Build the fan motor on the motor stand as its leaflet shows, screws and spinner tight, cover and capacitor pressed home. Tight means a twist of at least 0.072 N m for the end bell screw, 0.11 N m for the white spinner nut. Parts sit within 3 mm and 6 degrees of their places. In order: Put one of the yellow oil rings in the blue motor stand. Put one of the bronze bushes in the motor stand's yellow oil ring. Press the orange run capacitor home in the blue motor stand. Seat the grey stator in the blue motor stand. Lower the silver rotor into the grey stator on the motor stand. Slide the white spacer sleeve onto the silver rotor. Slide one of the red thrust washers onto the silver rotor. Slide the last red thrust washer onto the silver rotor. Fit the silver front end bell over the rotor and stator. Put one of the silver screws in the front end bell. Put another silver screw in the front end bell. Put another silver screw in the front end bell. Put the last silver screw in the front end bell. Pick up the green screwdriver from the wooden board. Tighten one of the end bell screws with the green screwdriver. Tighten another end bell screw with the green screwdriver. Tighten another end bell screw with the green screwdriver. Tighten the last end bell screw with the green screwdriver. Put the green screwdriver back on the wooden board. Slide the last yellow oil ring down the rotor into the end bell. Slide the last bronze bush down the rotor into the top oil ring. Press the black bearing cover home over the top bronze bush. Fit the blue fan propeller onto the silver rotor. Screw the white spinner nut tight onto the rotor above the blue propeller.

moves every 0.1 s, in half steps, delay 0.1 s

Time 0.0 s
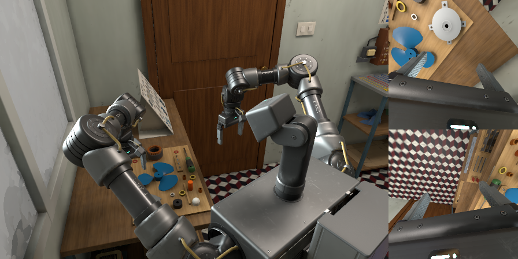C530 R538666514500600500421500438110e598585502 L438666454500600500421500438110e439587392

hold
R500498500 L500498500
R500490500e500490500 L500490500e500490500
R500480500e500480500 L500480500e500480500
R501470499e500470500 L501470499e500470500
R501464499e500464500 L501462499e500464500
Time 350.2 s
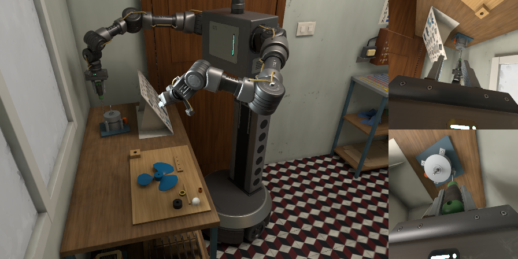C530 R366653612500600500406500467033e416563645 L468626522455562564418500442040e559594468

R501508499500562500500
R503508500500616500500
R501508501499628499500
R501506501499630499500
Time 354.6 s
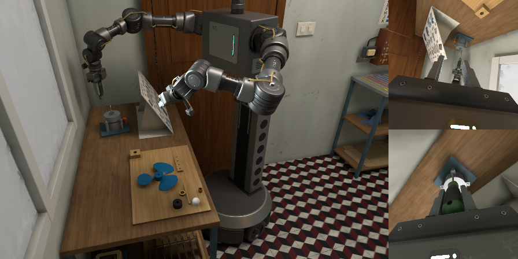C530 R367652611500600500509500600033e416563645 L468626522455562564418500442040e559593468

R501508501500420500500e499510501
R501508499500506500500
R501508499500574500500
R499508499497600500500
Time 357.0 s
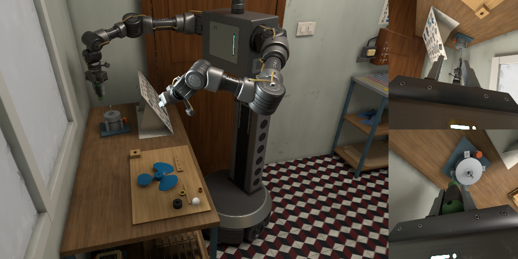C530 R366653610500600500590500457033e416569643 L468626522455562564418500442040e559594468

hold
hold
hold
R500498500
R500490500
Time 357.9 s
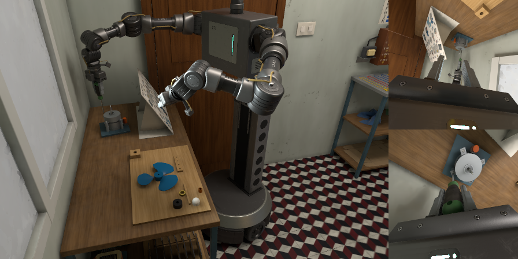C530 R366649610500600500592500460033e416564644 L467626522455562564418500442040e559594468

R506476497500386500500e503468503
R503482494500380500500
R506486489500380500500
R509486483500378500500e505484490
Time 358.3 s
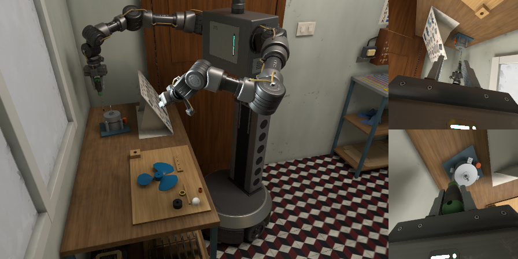C530 R367645609500600500592500540033e417558644 L467626522455562564418500442040e559594468

R514490477501378501500e505492485
R514496474501378501500e505494485
R514500471500378500500e505494485
R513500469499378499500e504502483
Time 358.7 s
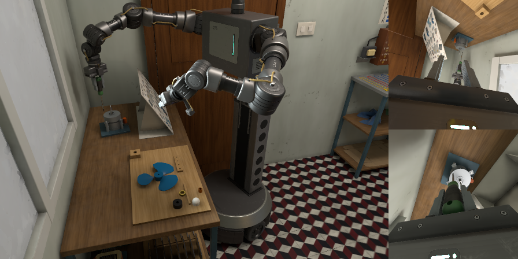C530 R370644605500600500541500591033e418556641 L468626522455562564418500442040e559594468

R513500469500378500500e504506480
R511500471500378500500e505504479
R514502471500378500500e505502482
R513506472500378500500e505506479
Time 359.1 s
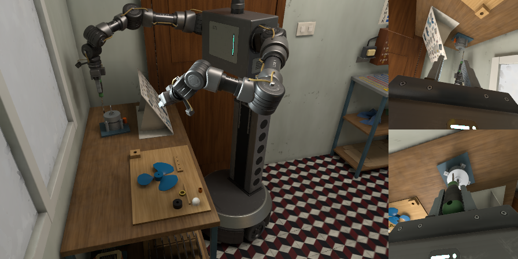C530 R372644599500600500458500591033e419557637 L468626522455562564418500442040e559594468

R510512475500378500500e505508479
R507516480499378499500e504510483
R504516486499378499500e502514487
R500516492499380501500e502514490
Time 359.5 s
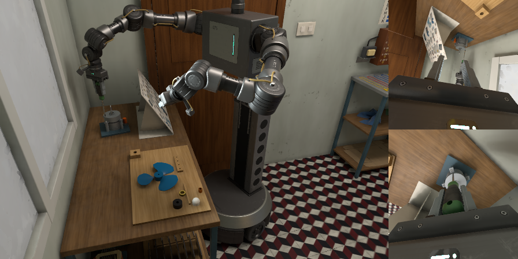C530 R374646594500600500404500528033e419559633 L468626522455562564418500442040e559594468

R500516494499378501500e500516494
R500516497500386500500
R500510500500424500500
hold
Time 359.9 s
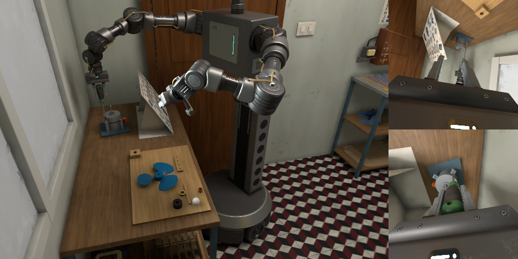C530 R374650593500600500413500450033e420561632 L468626522455562564418500442040e559594468

R500498500500494500500
hold
hold
hold
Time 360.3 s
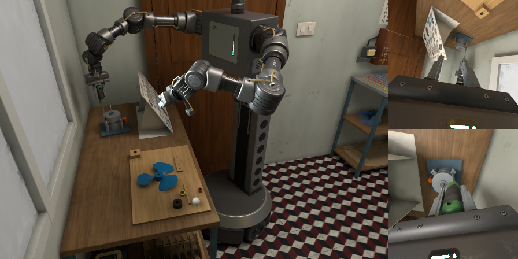C530 R374650593500600500417500445033e420561632 L468626522455562564418500442040e559594468

R500504500500486500500
R500508500500474500500
R501508501500478500500
R500506500
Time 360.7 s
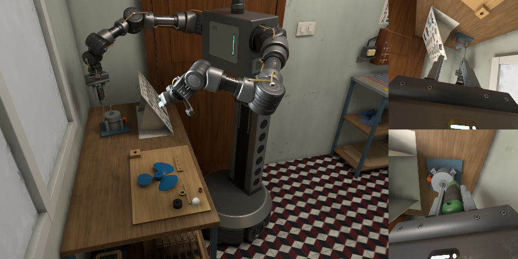C530 R373651593500600500423500436033e420561631 L468626522455562564418500442040e559594468

R499506501500498500500
R500508500500508500500
R501508501500548500500
R504506502500594500500
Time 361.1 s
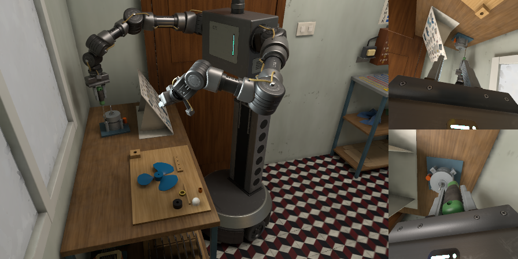C530 R373652593500600500421500438033e420562631 L468626522455562564418500442040e559594468

R504506502500622500500
R503506500499628499500
R503506500499630499500
R503506500499630499500e500520503
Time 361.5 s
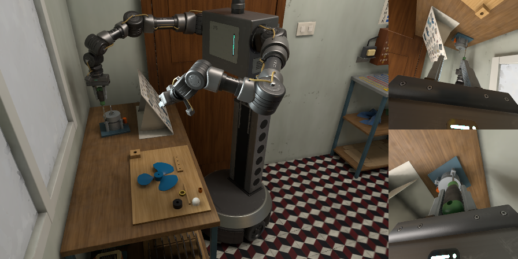C530 R374653593500600500404500526033e419567632 L468626522455562564418500442040e559594468

R503506500500630500500e499508501
R503506500500628500500e497502503
R501506499500628500500e500502500
R500506497499630499500e499506499
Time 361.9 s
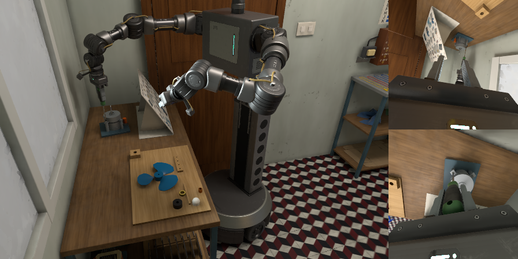C530 R374653593499600500451500587033e419568632 L468626522455562564418500442040e559594468

R500506497499628499500e501504499
R500506497500628500500e500502497
R500506497500628500500e500506497
R499506499500630500500e502506496
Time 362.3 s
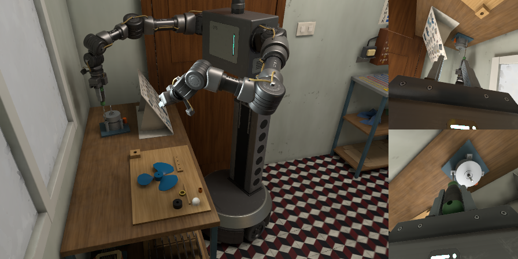C530 R375653592499600500536500593033e419568632 L468626522455562564418500442040e559594468

R497506497499630499500e503502494
R497506500499628499500e502502496
R499506499500628500500e502504496
R497506500501630499500e502506490
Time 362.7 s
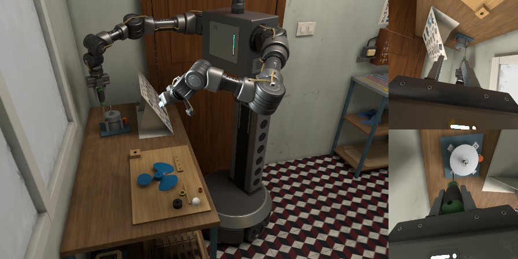C530 R374653592500600500595500530033e419568631 L468626522455562564418500442040e559593468

R497506500501628499500e502506490
R497506500500630500500e500506497
R499506501500628500500e499508499
R498506504499628499500e500508500
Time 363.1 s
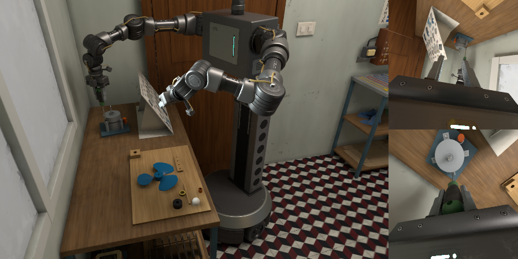C530 R374653592500600501583501444033e420569630 L468626522455562564418500442040e559594468

R498506504499630499500e497502503
R500506503499622499500
R500506503500580500500
hold
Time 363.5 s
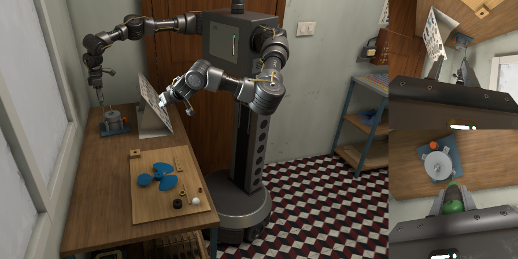C530 R373653592500600500513500401033e420570630 L468626522455562564418500442040e559594468

hold
R500506500
hold
R500500500501474499500
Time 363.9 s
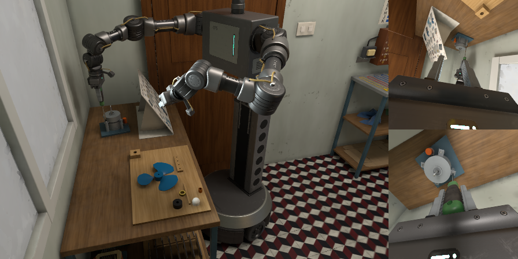C530 R373653593500600500507500400033e420570630 L468626522455562564418500442040e559594468

R500488497501426499500
R500484497500388500500
R503488497500374500500
R504500502500374500500
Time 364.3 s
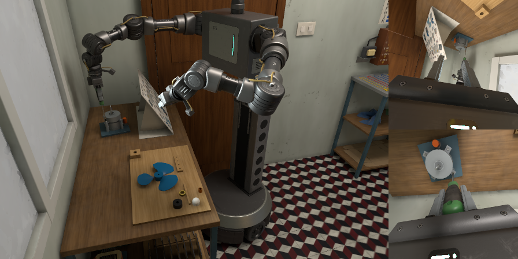C530 R373651592500600500558500418033e420566630 L467626522455562564418500442040e559594468

R503502500500374500500
R501502499500374500500
R501500499500374500500e497492506
R503500500500372500500e495500507
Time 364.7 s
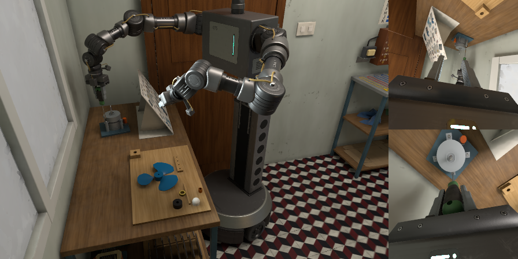C530 R374651592500600500600500504033e420563630 L468626522455562564418500442040e559594468

R503500503500372500500e497502506
R503498503500372500500e498500504
R501498501500372500500e497500506
R501500501500372500500e498500504
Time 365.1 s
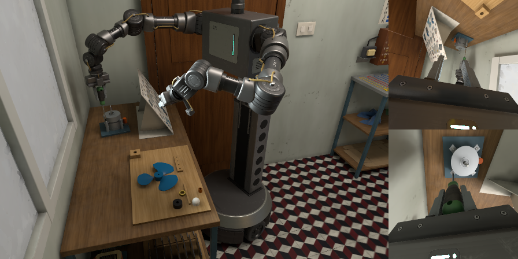C530 R374651592500600500568500573033e420563632 L468626522455562564418500442040e559594468

R501500501500372500500e498498504
R501500501500372500500e498498504
R500498503500372500500e498496504
R500498503500372500500e497502506
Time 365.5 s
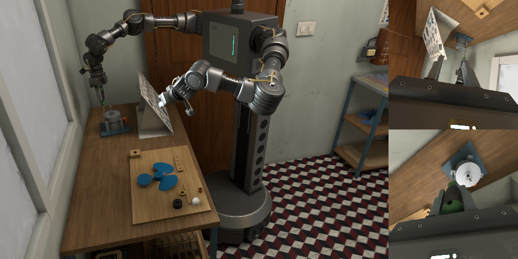C530 R374652593500600500485500599033e419563632 L468626522455562564418500442040e559594468

R500498503500372500500
R499500501499372499500e500498500
R499498501500372500500e500502500
R499500501500372500500e499504501
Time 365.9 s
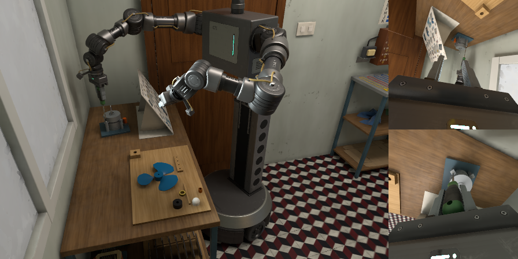C530 R374651593500600500414500551033e419563632 L468626522455562564418500442040e559594468

R499500501500372500500e502504496
R497502500500372500500
R497506500500372500500e502496496
R500508500500426500500
